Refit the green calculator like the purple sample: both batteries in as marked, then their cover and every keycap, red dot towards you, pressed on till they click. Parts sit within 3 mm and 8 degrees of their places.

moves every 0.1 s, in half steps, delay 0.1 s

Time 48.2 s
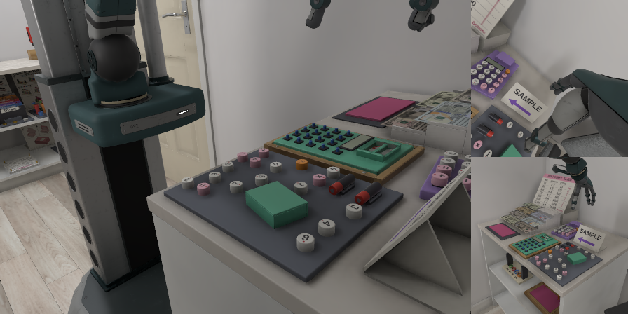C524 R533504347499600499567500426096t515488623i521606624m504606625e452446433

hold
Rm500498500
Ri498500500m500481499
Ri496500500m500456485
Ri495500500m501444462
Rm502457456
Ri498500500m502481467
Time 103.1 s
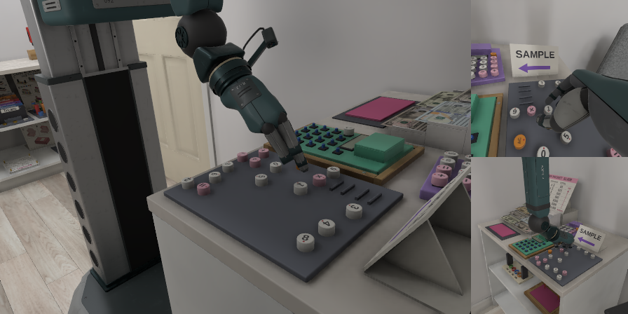C524 R519552366550586506511500401013t515527624i515567625m506544574e477421402

hold
hold
hold
hold
R502508490
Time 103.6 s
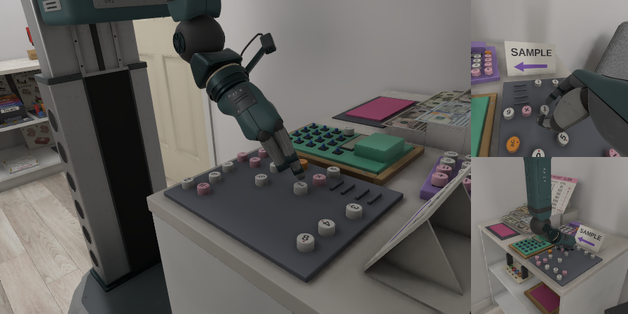C524 R518553365550587505510500401013t515527624i515567625m506544574e477422401

R505518480500502500500
R504526482
R502528490t500503501i500497501
R501518498
Rt500504500i500496500
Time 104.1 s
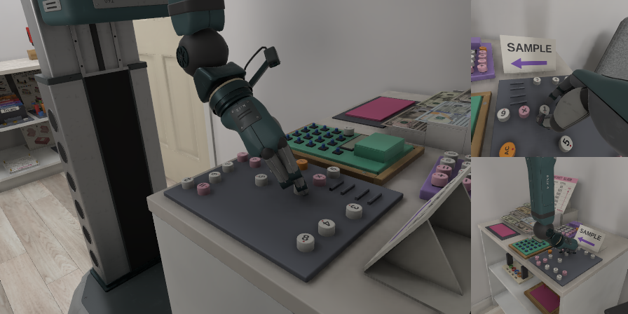C524 R519559362550587505509500400011t515529625i515566626m506544574e477428399

Rt500501499
Rt500505498i500493498m500500499
Rt501508498i501490498m500500497
R500496500t501510498i502489497
R500474500t501510498m500500497
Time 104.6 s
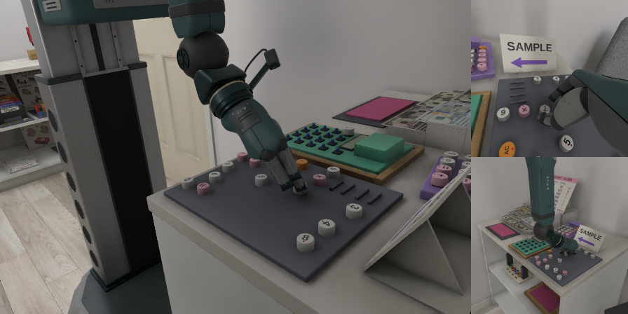C524 R519559362550587505509500400006t515531624i515561625m506544572e477428399

R503452508500498500500m500500497
R519452546500490500500m500500497
R534468590500482500500t501510497m500500497
R545486617500476500500m500500497
R552496627500472500500
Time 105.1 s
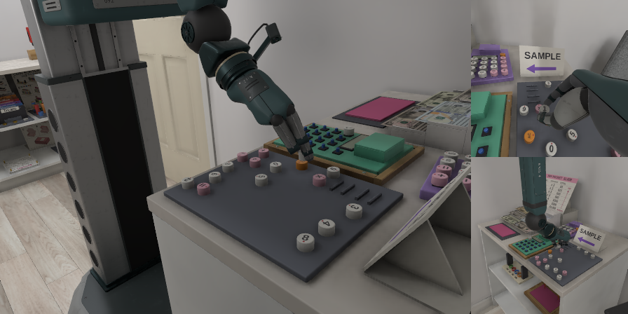C524 R524550377549587510520500402005t515532624i516561625m506544567e481418408

R555498631500470500500m500500497
R554500632500468500500
R554500632500468500500m500500497
R552502627503470499500
R541510598503476499500
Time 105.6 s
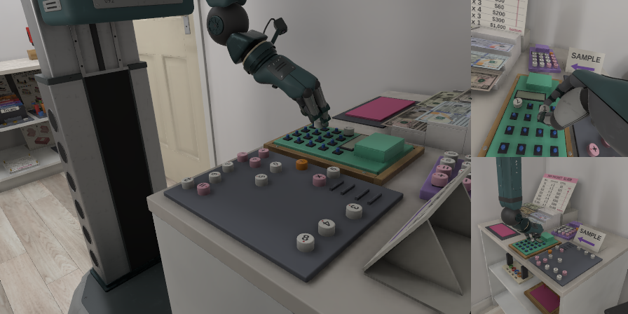C524 R537549410544587522546499411005t515532624i516561625m507544564e493418424

R526520564500484500500
R514516533
R507506514
R502500505503500499500
hold
